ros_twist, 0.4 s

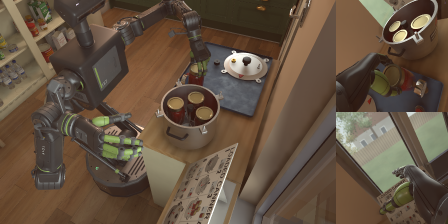R 477 -340 412, 69 68 -25, 72 -66 20, 96, tips 15 -12 123, 21 106 124, 4 106 125, -13 107 122, -28 104 102. L 433 225 154, 0 0 -100, -78 63 0, 64, tips 15 -7 125, 24 -85 126, 6 -85 125, -10 -40 61, -21 -39 55. Base. Camera 737 -608 898, -32 56 -77, 89 45 -4

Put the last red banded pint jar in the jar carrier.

right_twist: {linear: {x: 0.000, y: 0.000, z: 0.000}, angular: {x: 0.00, y: 0.00, z: 0.00}}
right_gripper: {position: 0.096}
right_thumb: {thumb_x: 0.000, thumb_y: 0.000, thumb_z: 0.000}
right_index: {index_x: 0.000, index_y: 0.000, index_z: 0.000}
right_middle: {middle_x: 0.000, middle_y: 0.000, middle_z: 0.000}
right_ring: {ring_x: 0.000, ring_y: 0.000, ring_z: 0.000}
right_little: {little_x: 0.000, little_y: 0.000, little_z: 0.000}
left_twist: {linear: {x: 0.005, y: -0.038, z: 0.222}, angular: {x: 0.00, y: 0.01, z: 0.26}}
left_gripper: {position: 0.049}
left_thumb: {thumb_x: 0.000, thumb_y: 0.000, thumb_z: 0.000}
left_index: {index_x: 0.000, index_y: 0.000, index_z: 0.000}
left_middle: {middle_x: 0.000, middle_y: 0.000, middle_z: 0.000}
left_ring: {ring_x: 0.001, ring_y: -0.002, ring_z: -0.010}
left_little: {little_x: -0.002, little_y: -0.002, little_z: -0.007}
cmd_vel: {linear: {x: 0.000, y: 0.000}, angular: {z: 0.000}}
